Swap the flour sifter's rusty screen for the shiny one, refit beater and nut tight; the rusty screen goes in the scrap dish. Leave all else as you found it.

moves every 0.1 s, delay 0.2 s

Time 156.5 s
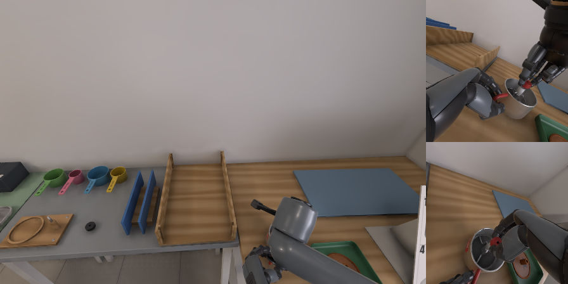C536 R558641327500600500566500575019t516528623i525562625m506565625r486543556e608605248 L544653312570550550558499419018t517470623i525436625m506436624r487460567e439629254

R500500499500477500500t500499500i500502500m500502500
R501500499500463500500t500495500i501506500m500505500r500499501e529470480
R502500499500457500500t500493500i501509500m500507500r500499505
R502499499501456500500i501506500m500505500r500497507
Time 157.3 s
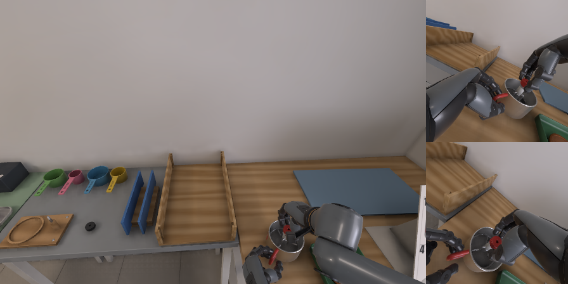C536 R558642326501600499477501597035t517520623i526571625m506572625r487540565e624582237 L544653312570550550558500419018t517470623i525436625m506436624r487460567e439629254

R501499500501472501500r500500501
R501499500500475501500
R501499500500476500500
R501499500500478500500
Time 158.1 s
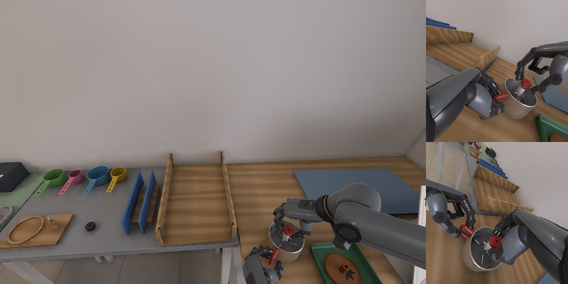C536 R559642326500600500416501554033t517522623i526571625m506571625r487540566e627567244 L544653312570550550558500419018t517470623i525436625m506436624r487460567e439629254

R500500500500473500500
R499500500500470500500
R500500500500466500500
R500500500499461500500
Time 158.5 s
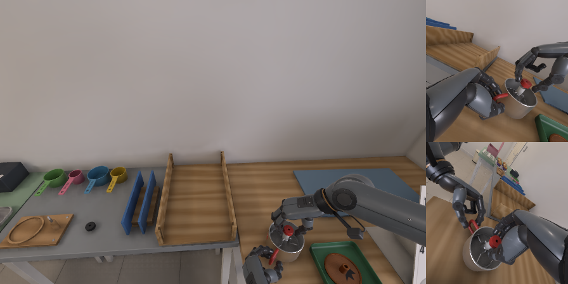C536 R559642326500600500402500517033t517522623i526571625m506571625r487540566e624570251 L544653312570550550558500419018t517470623i525436625m506436624r487460567e439629254

R500500500499457499500
R500500500500453499500
R501500500500450499500e476505536
R501500500500451499500
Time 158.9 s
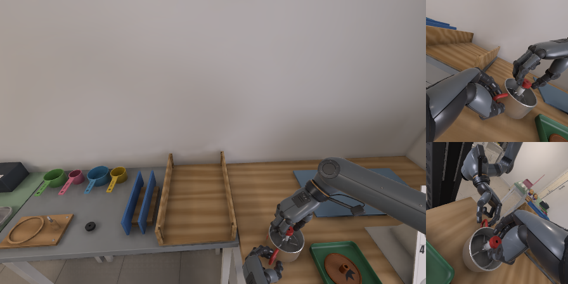C536 R559641326499600500410500456033t517522623i526571625m506571625r487540566e617576263 L544653312570550550558500419018t517470623i525436625m506436624r487460567e439629254

R500499500500466499500
R500500500500482498500
R501501500500493498500
R501500500
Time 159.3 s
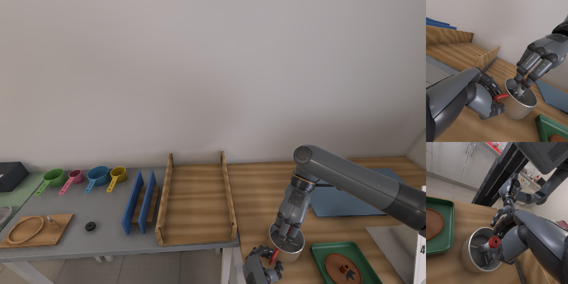C536 R559641326499600500444500417033t517522623i526571625m506571625r487540566e610577273 L544653312571550550558499419018t517470623i525436625m506436624r487460567e439629254

hold
hold
R500500499500501500500t500502500i500497500m500497500
R501501499500502500500t500504500i500495500m500495500
Rt500504500m500495500
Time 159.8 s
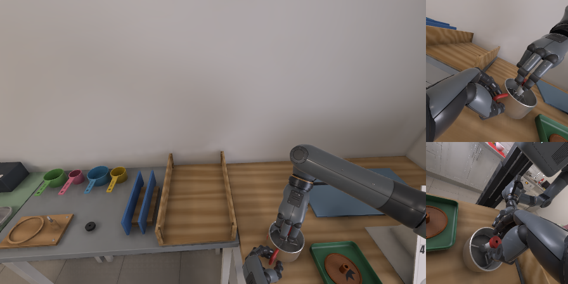C536 R559641326500600500445500416031t517523623i526570625m506570625r487540566e609577274 L544653312571550550558499419018t517470623i525436625m506436624r487460567e439629254

R501500500t500504500i500495500m500495500
Rt500504500i500495500m500495500
Rt500504500i500495500m500499500
Rt500499500i499495500
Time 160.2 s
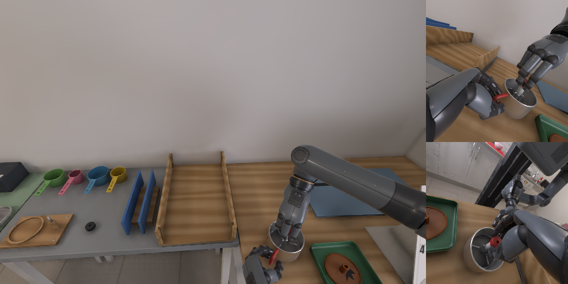C536 R559641326500600500444500417022t517526624i525564625m506565625r487540566e609577273 L544653312570550550558499419018t517470623i525436625m506436624r487460567e439629254

R500500500500501500500t501514497i499493498m500492497r500500499
R500500500500506500500t503526491i499488495m500486494r500500497
R500500500500514500500t503529489i499487494m500485493
R499500500500529500500t503529489i499486495m500484493r500500497
R499500500500543500500r500500497e522494472
